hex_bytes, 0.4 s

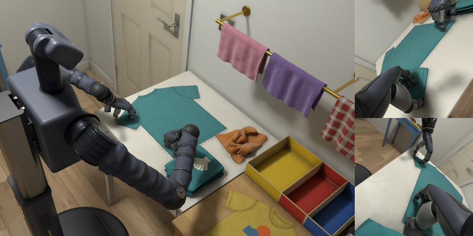R 41 1279 1128, 1 100 0, -60 0 80, 26, tips 15 18 124, 15 75 125, 6 43 74, -10 40 66, -21 39 60. L -187 1279 1310, 0 100 0, -95 0 -32, 45, tips 15 -17 125, 21 -76 125, 4 -77 125, -12 -78 122, -27 -79 109. Base. Camera 2095, 4 69 72, 100 -6 0

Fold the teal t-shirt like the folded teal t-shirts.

802804817800800800BC18008008007F67FA80B8008008008008008008008008008048018238008008008857FE7FF8007FF7F280A7F37FF802800800800800800800800800800
